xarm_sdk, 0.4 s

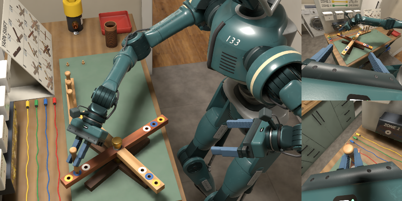R 669 135 160, 64 46 -61, 58 -81 -1, 14. L 297 346 330, 64 -66 -39, -75 -66 -11, 110. Base. Camera 770 1023 1221, -27 -68 -69, -93 37 0
right.set_servo_cartesian([668.7, 135.2, 160.4, -179.4, -52.5, 35.0])
right.set_gripper_position(108)
left.set_servo_cartesian([297.3, 345.7, 330.1, -163.5, -66.1, -63.8])
left.set_gripper_position(850)
base.move(0.0, 0.0, 0.0)

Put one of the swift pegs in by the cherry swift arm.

right.set_servo_cartesian([670.6, 135.2, 158.8, -179.3, -52.5, 34.9])
right.set_gripper_position(3)
base.move(-0.2, 0.0, 0.0)
